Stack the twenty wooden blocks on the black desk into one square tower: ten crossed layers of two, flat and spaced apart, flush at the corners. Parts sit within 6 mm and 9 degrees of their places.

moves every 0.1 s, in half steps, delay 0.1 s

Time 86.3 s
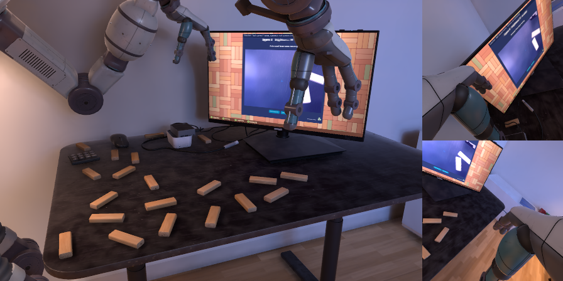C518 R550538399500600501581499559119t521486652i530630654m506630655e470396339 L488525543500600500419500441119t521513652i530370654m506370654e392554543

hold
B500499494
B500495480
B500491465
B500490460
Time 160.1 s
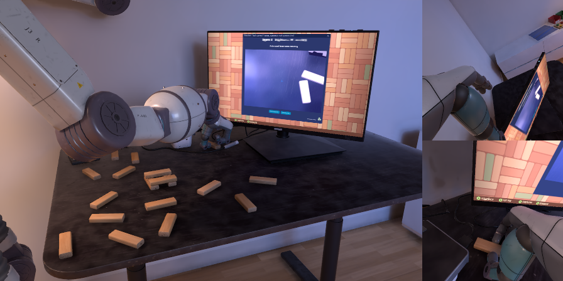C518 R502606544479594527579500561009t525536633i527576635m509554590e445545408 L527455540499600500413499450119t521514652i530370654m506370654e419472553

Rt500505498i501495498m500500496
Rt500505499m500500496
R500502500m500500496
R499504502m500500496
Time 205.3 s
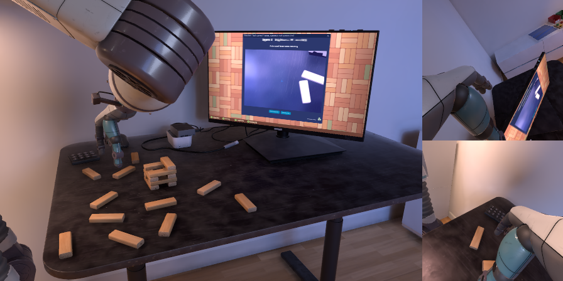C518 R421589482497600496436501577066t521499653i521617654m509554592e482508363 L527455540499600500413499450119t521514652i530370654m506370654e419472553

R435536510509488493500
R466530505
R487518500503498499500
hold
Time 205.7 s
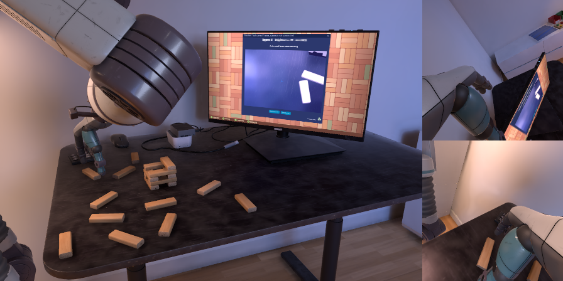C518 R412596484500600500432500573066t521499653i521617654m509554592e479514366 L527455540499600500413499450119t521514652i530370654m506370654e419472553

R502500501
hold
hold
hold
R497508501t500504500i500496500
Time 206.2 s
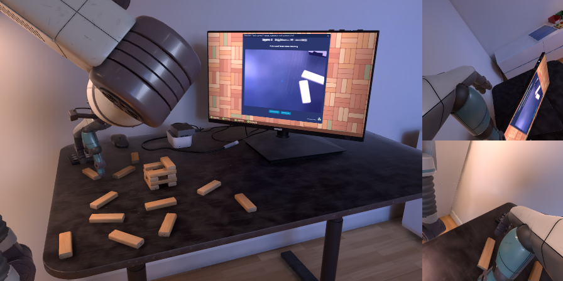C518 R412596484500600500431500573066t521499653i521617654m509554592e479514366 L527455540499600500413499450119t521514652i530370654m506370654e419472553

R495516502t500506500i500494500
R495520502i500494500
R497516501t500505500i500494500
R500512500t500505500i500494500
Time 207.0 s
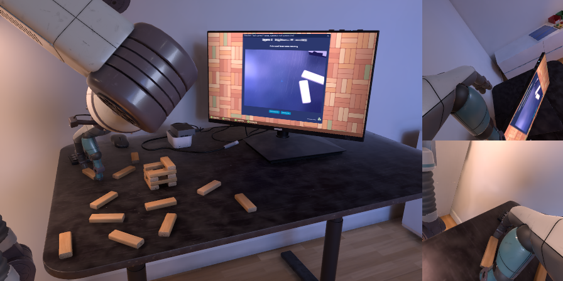C518 R411600484500600500432500573049t521510653i521604654m509554592e477516367 L527455540499600500413499450119t521514652i530370654m506370654e419472553

Rt500501500i501498500
R500500500t500504500i500495500m500500499
Rt501508500i501492500m500500496
Rt501510500i501490500
Rm500500496
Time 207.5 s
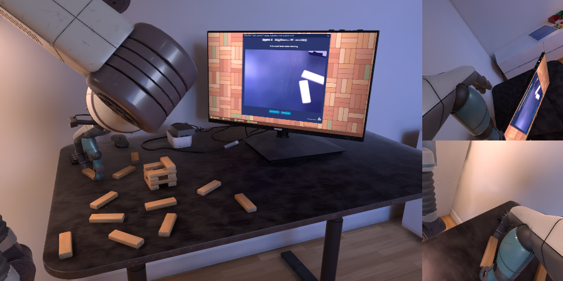C518 R411600484500600500432500573047t522511653i521603654m509554590e477516367 L527455540499600500413499450119t521514652i530370654m506370654e419472553

R500498500t500511500i501489500m500500496
R500488500m500500496
R504474500m500500496
R519462494500504500500
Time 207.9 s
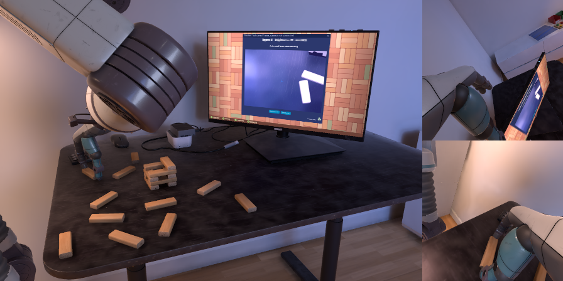C518 R411598484500600500432500573046t521512653i521602655m509554585e478515366 L527455540499600500413499450119t521514652i530370654m506370654e419472553

R539454487500510500500m500500496
R568454476500516500500
R593456468500520500500
R606462462500522500500m500501498e514440428
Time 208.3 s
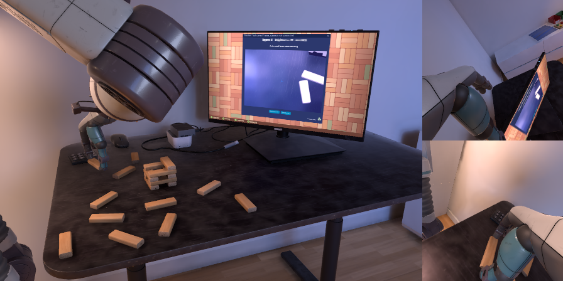C518 R422589481501600500438500579046t521512653i521602655m509554581e481507356 L527455540500600499413499450119t521514652i530370654m506370654e419472553

R607468463500524500500e509442431
R606478467500524500500e502450437
R597488468499522502500
R585496472500518500500
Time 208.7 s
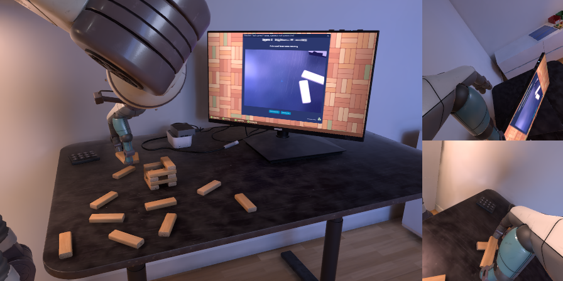C518 R445583473500600500452500588047t521512653i521602655m509555579e482496342 L527455540499600500413499450119t521514652i530370654m506370654e419472553

R571504475500516500500
R547518483498510499500
R529528491499506497500
R511526498
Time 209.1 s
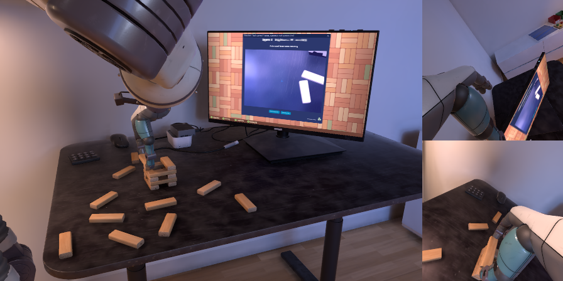C518 R458585468500600500461500592047t521512653i521602655m509555579e480494337 L527455540499600500413499450119t521514652i530370654m506370654e419472553

R504520500
hold
R498504499
hold
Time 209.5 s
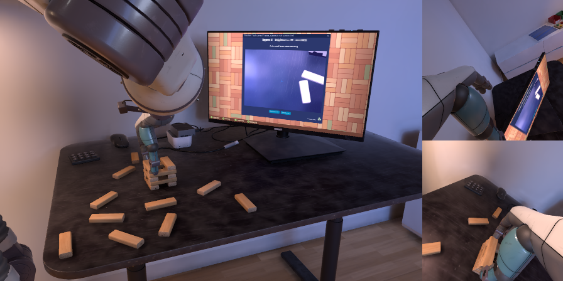C518 R459588468501600500462500592047t521512653i521602655m509555579e480495338 L527455540500600500413499450119t521514652i530370654m506370654e419472553

hold
Rt501508500i500493500
R498502499t500503500i500497500
Rt500499500i500501500
hold
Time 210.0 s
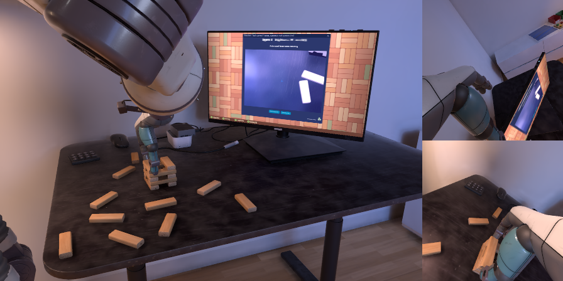C518 R459588468501600500462500592048t521511653i521603655m509555579e480495338 L527455540499600500413499450119t521514652i530370654m506370654e419472553

R500502500t500499500i500501500
Rt500499500i500501500
R500498500t500497500i500503500
R500492500t500494500i500507500m500499504
R500482500t500491500i500510500m500500507
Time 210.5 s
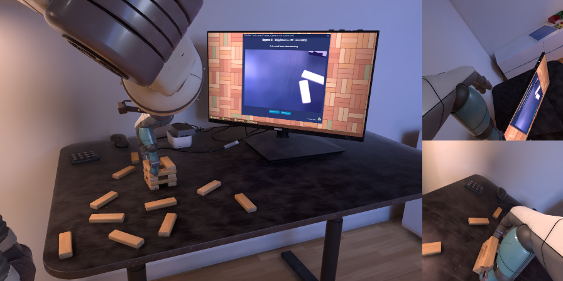C518 R459587468501600500462500592054t521507653i521607655m509555580e480495338 L527455540499600500413499450119t521514652i530370654m506370654e419472553

R501472496500502500500t500491500i500510500m500500507
R507466475500508500500t500495500m500500508
R517466449500514500500m500500507
R527476414499522502500
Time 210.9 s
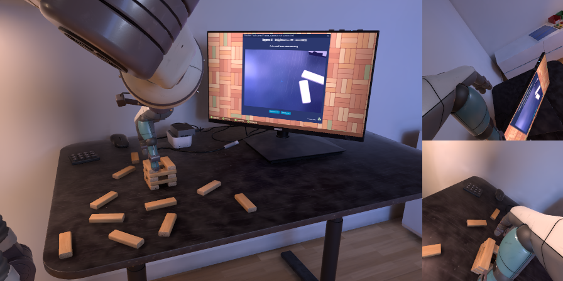C518 R460582465501600500465500594066t521499653i521617655m509554589e479491331 L527455540499600499413499450119t521514652i530370654m506370654e419472553

R534488389501530503500e457442392
R537502375500534500500e447436389
R540514374500534500500
R540524379500534500500
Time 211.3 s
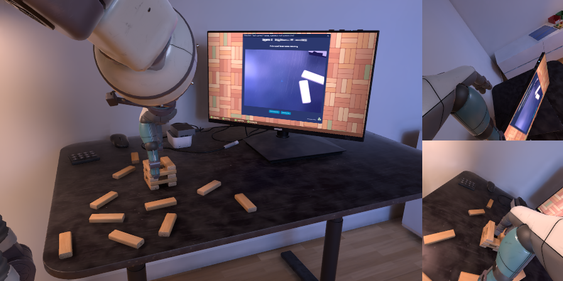C518 R468580441500600500487500599067t521499653i521617655m509555592e468478308 L527455539499600499413499450119t521514652i530370654m506370654e419472553

R539538382500534500500
R533554399500528500500
R527562420500522500500
R515556452498512499500
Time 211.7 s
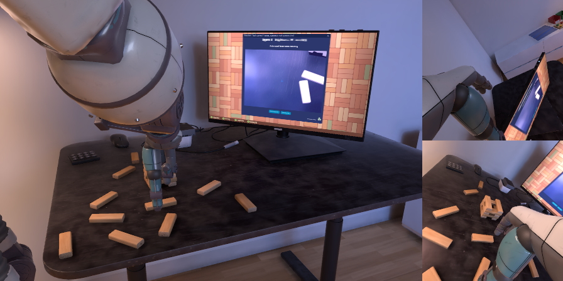C518 R475589418500600501509499600067t521499653i521617655m509555592e459471297 L527455540500600499413499450119t521514652i530370654m506370654e419472553

R506542479498506499500
R502522494
hold
hold
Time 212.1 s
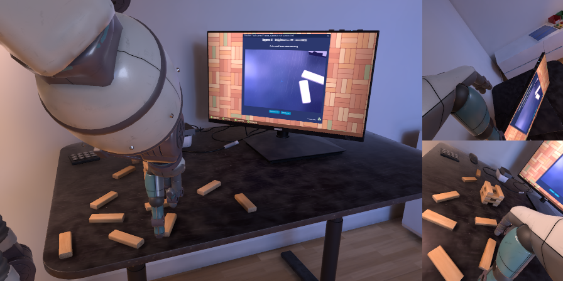C518 R477597413500600500513500599067t521499653i521617655m509555592e458473297 L527455540499600500413499450119t521514652i530370654m506370654e419472553

hold
R501506503t500501500i500499500
R502512505t500504500i500496500
R502516505500498500500
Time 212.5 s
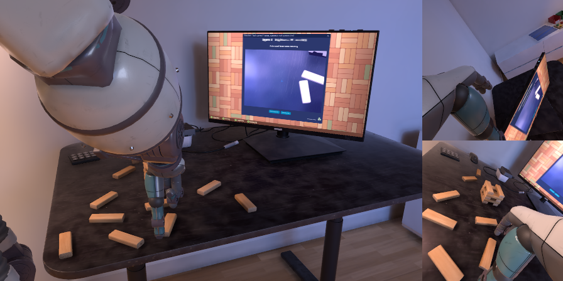C518 R477597413500600500513500599066t521500653i521616655m509555592e458474298 L527455540499600500413499450119t521514652i530370654m506370654e419472553

R503516503t500504500i500496500
R502512501t500504500i500496500
R500508500t500504500i500496500
Rt500504500i500496500
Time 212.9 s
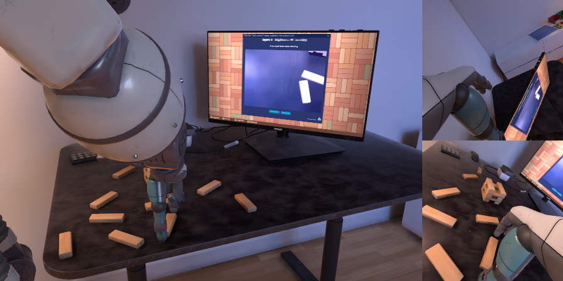C518 R477600414500600500513500599058t521505653i521611655m509555592e459476299 L527455540499600500413499450119t521514652i530370654m506370654e419472553

Rt500504500i500495500
R501500498t500504500
Rt500504500i500495500
R500500500t500504500i500495500
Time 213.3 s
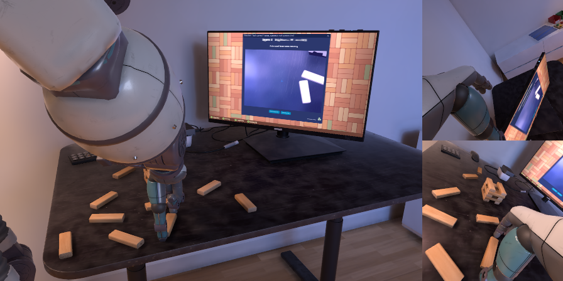C518 R477600414500600500513500599051t521509653i521607655m509555592e459476299 L527455540499600500413499450119t521514652i530370654m506370654e419472553

Rt500504500i500495500
Rt500499500i501495500
Rt500502500i501497500
R500498500t500506500i501494500m500500497
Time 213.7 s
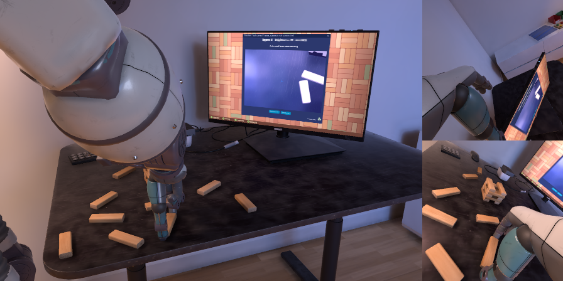C518 R477600414500600500513500599049t521510653i521603654m509555592e459476299 L527455540499600500413499450119t521514652i530370654m506370654e419472553

R500488500t500511500i501492500m500499496
R499474502500502500500
R496462518500512500500t501510500i501490500m500500496
R491456535500522500500m500500496
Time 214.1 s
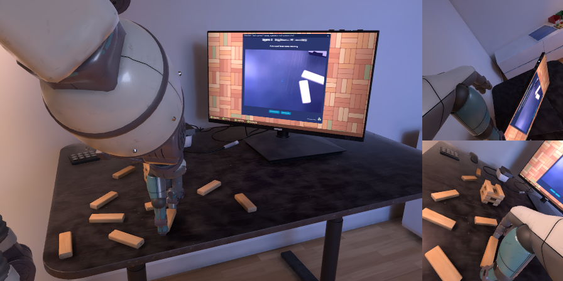C518 R477595415500600500516500599046t521512654i521603655m509554588e458474297 L527455540499600500413499450119t521514652i530370654m506370654e419472553

R488456555498532499500t501510499m500500496
R488460568498540499500m500500496
R486464578501546498500
R485466586501552498500m500500496
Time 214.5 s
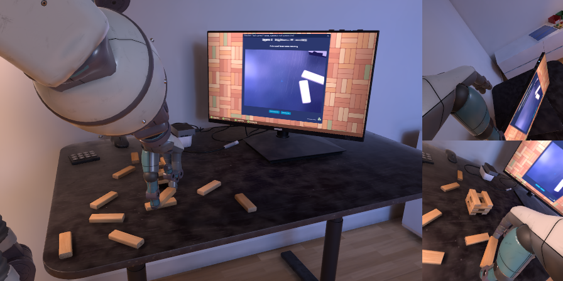C518 R474587429499600500542501591046t522512653i521603655m509554583e457483300 L527455540499600499413499450119t521514652i530370654m506370654e419472553

R483468592499556497500
R481472593500556496500m500501497e508612577
R479478590500554496500
R483484587499550497500
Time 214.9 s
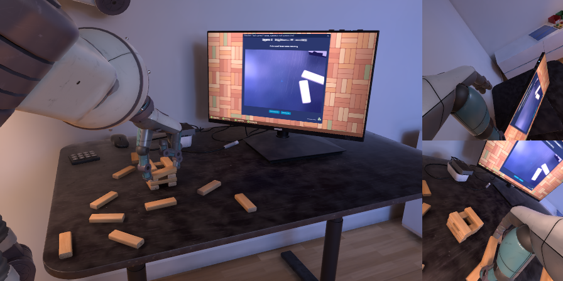C518 R470581447499600501575500566046t522512653i521603655m509555579e458505314 L527455540499600500413499450119t521514652i530370654m506370654e419472553

R485492575499544497500
R485500565499538497500
R487512546499528497500
R491524531499518497500e490544552
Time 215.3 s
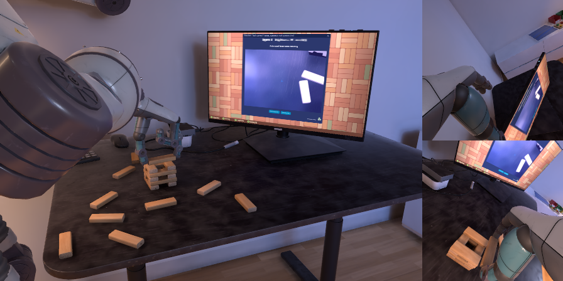C518 R468580461500600501590500543046t522512653i521603655m509555579e456524332 L527455540499600500413499450119t521514652i530370654m506370654e419472553

R494530515498508499500
R500524506498502499500
R499516502
hold
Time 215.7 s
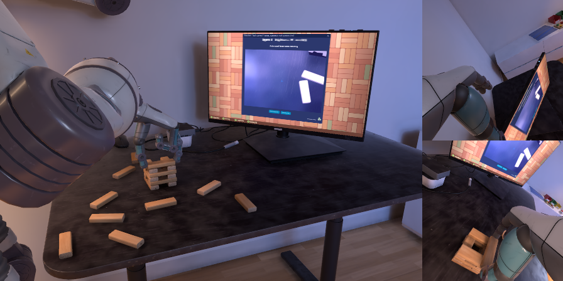C518 R467585463500600500592500539047t522512653i521603655m509555579e455527336 L527455540499600500413499450119t521514652i530370654m506370654e419472553

hold
hold
Rt501509500
R500502500t500504500i500496500
Rt500499500i500501500
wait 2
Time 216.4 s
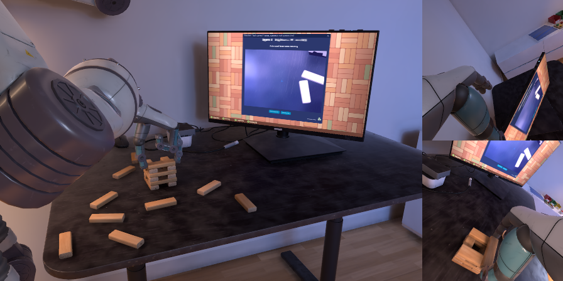C518 R467585463500600500592500539049t521511653i521604655m509555579e455527336 L527455540499600500413499450119t521514652i530370654m506370654e419472553

R500500500t500499500i500501500
Rt500498500i500502500
R500496500t500494500i500506500m500500501
R500492500t500492500i500508500m500499507
R500482500t500490500i500510500m500500507
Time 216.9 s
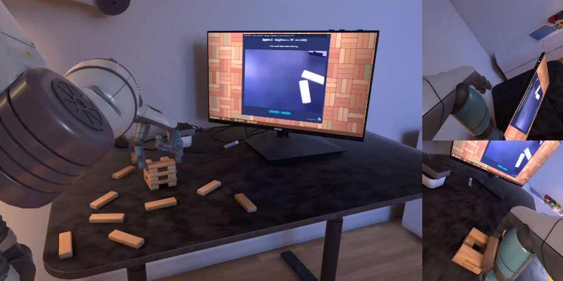C518 R467584463500600500592500539057t521506653i521610655m509555581e455527336 L527455540499600500413499450119t521514652i530370654m506370654e419472553

R500476496m500500507
R501480479m500500507
R504494455t500499500m500499506
R508520426e492456429
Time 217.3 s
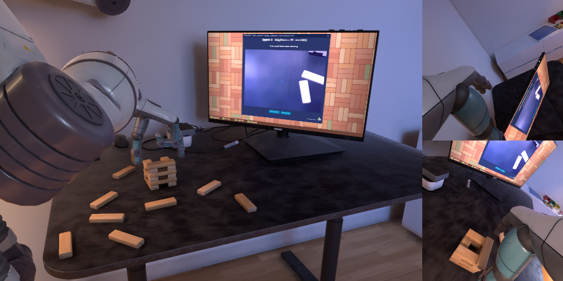C518 R467581459500600500592500539067t521499653i521617655m509554591e455524331 L527455540499600499413499450119t521514652i530370654m506370654e419472553

R510542408m500500502e485444413
R510558408e479446418
R510558421
R504550448
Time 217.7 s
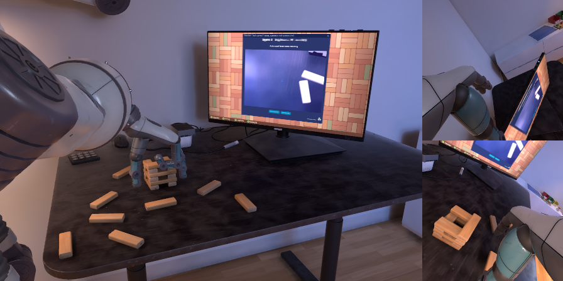C518 R470591440500600500592500539066t521499653i521617655m509554593e451513315 L527455539500600500413499450119t521514652i530370654m506370654e419471553

R501536473
R501518492
hold
hold
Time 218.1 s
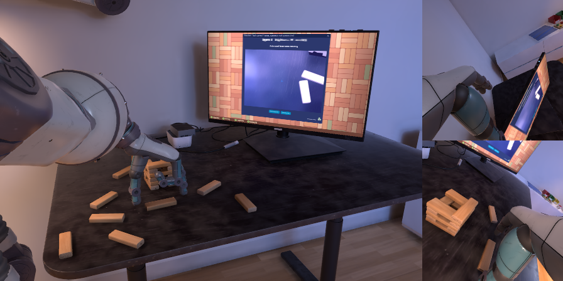C518 R470596437500600500592500539066t521499653i521617655m509554593e450512312 L527455540499600500413499450119t521514652i530370654m506370654e419472553

hold
R501506498t500504500i500497500
R499514497t500506500i500496500
R499518497i500496500
R500516500t500505500i500496500
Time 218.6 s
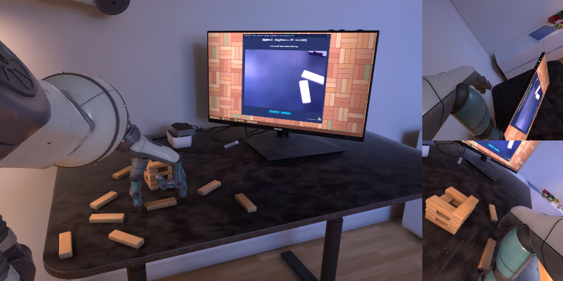C518 R470599436500600500592500539060t522504653i521613655m509554593e449513312 L527455540499600500413499450119t521514652i530370654m506370654e419472553

R500512500t500505500i500496500
R498508499t500505500i500496500
Rt500505500i500496500
Rt500505500i500496500
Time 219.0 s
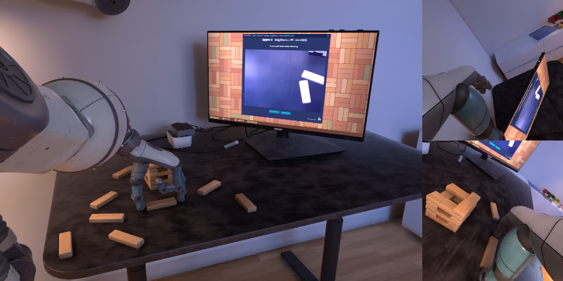C518 R470600436500600500592500539052t522509653i521608655m509554593e449514313 L527455540499600500413499450119t521514652i530370654m506370654e419472553

Rt500505500i500496500
R500498500t500504500i500495500
Rt500499500i501500500
Rt500503500i500497500m500500499
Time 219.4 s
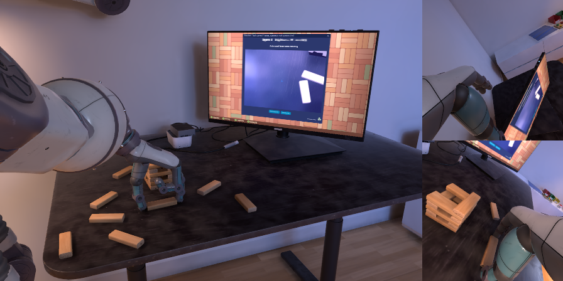C518 R470600436500600500592500539047t522512653i521605655m509554593e449513313 L527455540499600500413499450119t521514652i530370654m506370654e419472553

Rt500507500i501494500m500500496
Rt500510500i500491500
R500498500m500500496
R500486500t501510500i501490500m500500496
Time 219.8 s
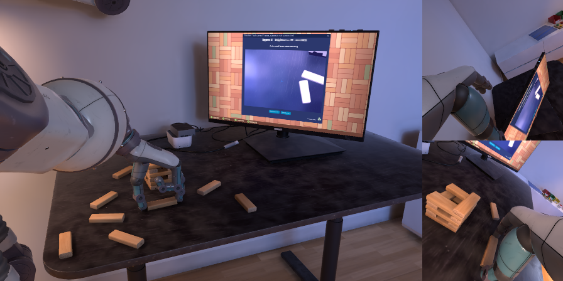C518 R470600436500600500592500539046t521514653i521605655m509554589e449513313 L527455540499600500413499450119t521514652i530370654m506370654e419472553

R501466503m500500496
R497436514m500500496e520484503
R493414531t500510499m500500496
R488408562
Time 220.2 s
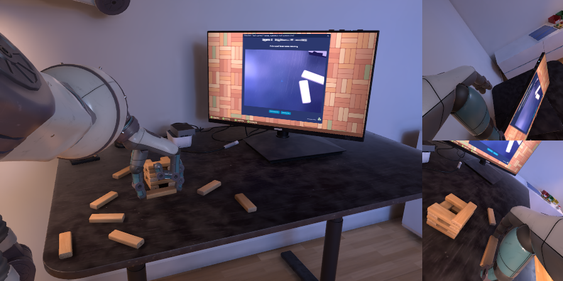C518 R469588439500600500592499539045t522514654i522605655m509554583e452511313 L527455540499600500413499450119t521514652i530370654m506370654e419472553

R484418590m500500496
R478440611e527570612
R475466619e521574627
R478496611498502499500m500501498e510570623
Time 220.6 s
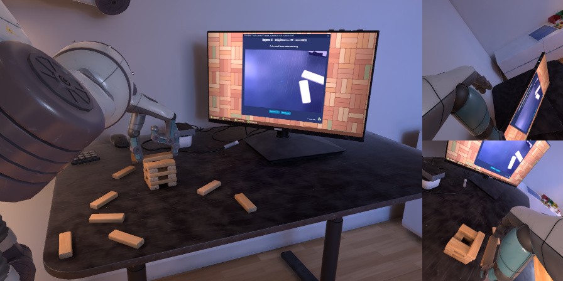C518 R464575464500600500592500539045t521514653i522605655m509554580e457524334 L527455540499600500413499450119t521514652i530370654m506370654e419472553

R482522594e497558601
R487540559e491540560
R492548527e487522525
R497540508
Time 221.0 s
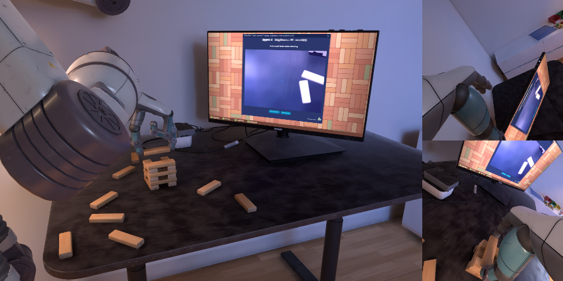C518 R462582475500600499592500538046t521514653i522605655m509555578e455533349 L527455540499600499413499450119t521514652i530370654m506370654e419472553

R501524503
R500514500
hold
hold
